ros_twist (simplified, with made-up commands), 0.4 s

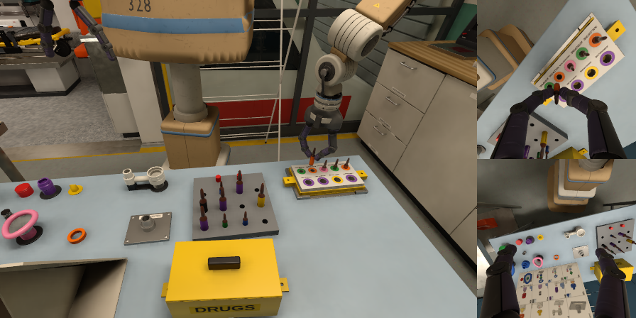R 281 -130 347, 0 0 -100, 0 100 0, 126, tips 0 -74 146, 0 74 147. L 230 425 91, 0 0 -100, 49 87 0, 6, tips 0 12 145, 0 -11 146. Base. Camera 786 295 505, -77 -11 -63, -15 99 1

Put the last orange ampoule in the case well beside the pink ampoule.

right_twist: {linear: {x: 0.001, y: -0.001, z: -0.001}, angular: {x: 0.00, y: 0.00, z: 0.00}}
right_gripper: {position: 0.126}
right_thumb: {thumb_x: 0.000, thumb_y: 0.000, thumb_z: 0.000}
right_index: {index_x: 0.000, index_y: 0.000, index_z: 0.000}
left_twist: {linear: {x: -0.008, y: 0.021, z: -0.039}, angular: {x: 0.00, y: 0.00, z: 0.00}}
left_gripper: {position: 0.000}
left_thumb: {thumb_x: 0.000, thumb_y: 0.000, thumb_z: 0.000}
left_index: {index_x: 0.000, index_y: 0.000, index_z: 0.000}
cmd_vel: {linear: {x: 0.000, y: 0.000}, angular: {z: 0.000}}
